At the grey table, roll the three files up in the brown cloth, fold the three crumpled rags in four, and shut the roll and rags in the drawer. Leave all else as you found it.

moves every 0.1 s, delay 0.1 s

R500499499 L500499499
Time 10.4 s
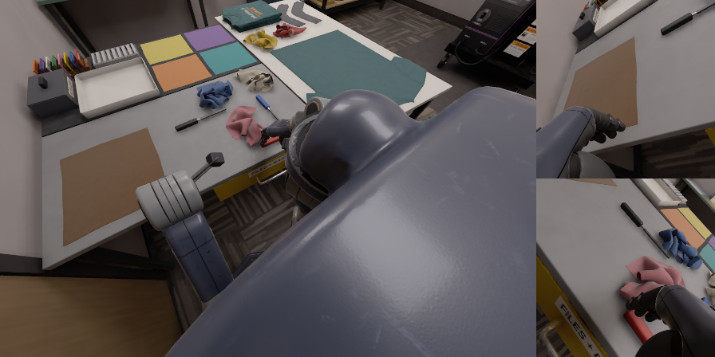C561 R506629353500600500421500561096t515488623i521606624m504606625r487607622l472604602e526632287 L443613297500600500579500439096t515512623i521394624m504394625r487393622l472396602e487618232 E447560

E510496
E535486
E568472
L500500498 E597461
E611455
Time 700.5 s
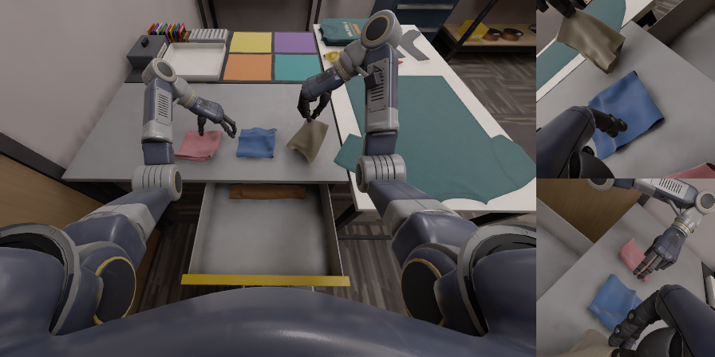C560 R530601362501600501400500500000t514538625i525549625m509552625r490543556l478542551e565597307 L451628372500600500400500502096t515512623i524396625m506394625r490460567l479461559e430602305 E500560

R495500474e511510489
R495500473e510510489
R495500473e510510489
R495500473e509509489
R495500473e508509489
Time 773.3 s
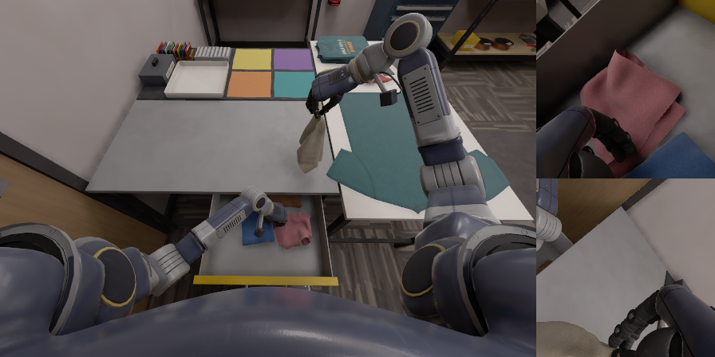C560 R535595360500597526400500501000t514538625i525549625m509552626r490543556l478542551e595587298 L503696308480598500402480501027t515474624i524432625m506432625r490459566l478461559e432630259 E500560

L501493499500500498500
L501491499500500498500
L500490499500500498500
L500489499500500498500e498500497
L500489499500500498500e498500498
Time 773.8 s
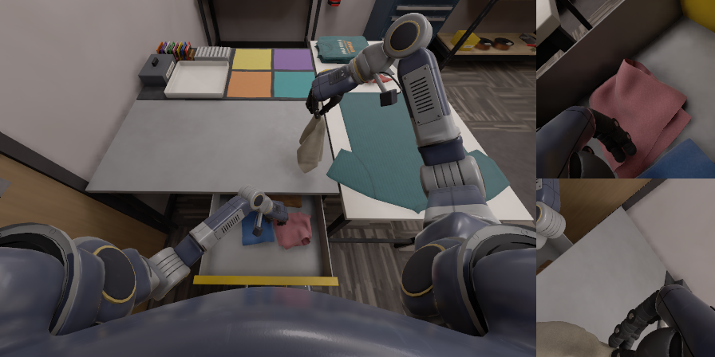C560 R535595360500597526400500501000t514538625i525549625m509552626r490543556l478542551e595587298 L504692308484599500401484501027t515474624i524432625m506432625r490459566l478461559e432631257 E500560

L500488499500500497500e499500497
L499488499
L499488499500500498500
L495485499500500497500
L489480500500500497500
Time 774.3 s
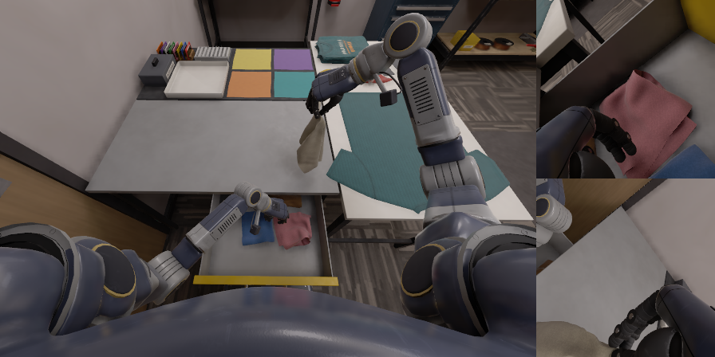C560 R535595360500597526400500501000t514538625i525549625m509552626r490543556l478542551e595587298 L504686308489599500401489501027t515474624i524432625m506432625r490459566l478461559e432631255 E500560

L485477500500500497500
L483475500500500497500
L482475500500500497500
L482475501500500497500
L482475501500500497500
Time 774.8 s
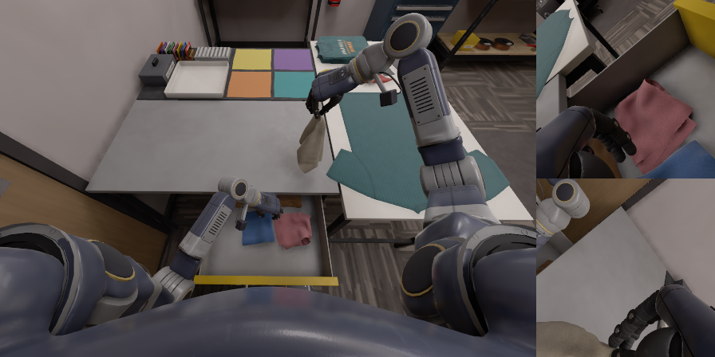C560 R535595361500597526400500501000t514538625i525549625m509552626r490543556l478542551e595587298 L497673309495600500400495501027t515474624i524432625m506432625r490459566l478461559e438632246 E500560

L481475501500500497500
L477478504
L473481508499500499500e474497516
L470483511
L468484513
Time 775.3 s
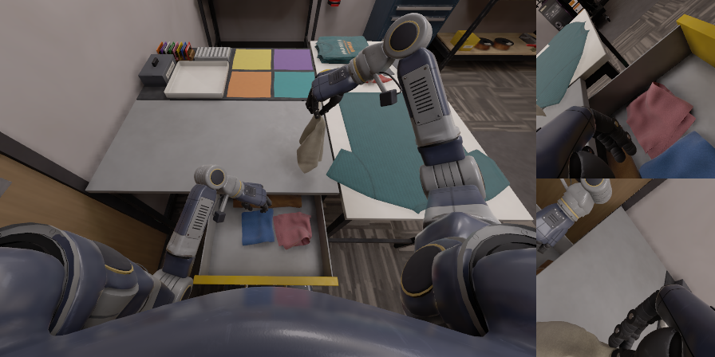C560 R535595361500597526400500501000t514538625i525549625m509552626r490543556l478542551e595587298 L485660312500600501400500501027t515474624i524432625m506432625r490459566l478461559e435632247 E500560

L468484514
L469484513
L469484513
L469485513
L475488511
